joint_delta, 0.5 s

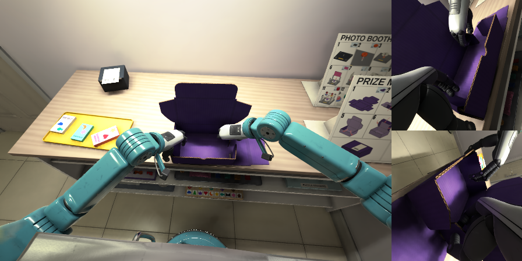R joints 47 35 -60 100 51 -51 -44, 513 -95 28, 44 -8 -89, 6 100 -6, 0, tips 17 36 107, 20 50 108, 6 45 61. L joints 18 24 -37 123 13 -77 13, 429 104 42, 9 6 -99, -85 53 -5, 65, tips 15 -7 124, 21 -87 125, 4 -87 125. Torso joints 278. Base. Head 5 54. Camera 151 6 563, 58 5 -81, 8 -100 0

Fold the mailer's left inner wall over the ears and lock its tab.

R493497494489499507494500t504524485i504482484m500500502 L530596486459664660309499t500500500i500500500m500502500 E500500
